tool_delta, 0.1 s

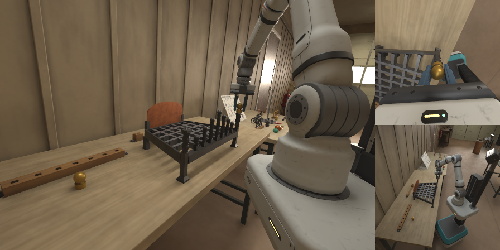R 267 130 860, 0 100 0, 98 0 -22, 31. Base. Camera 329, 2 26 97, 100 -7 0

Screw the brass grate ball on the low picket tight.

R501500500500501562470 B500500500
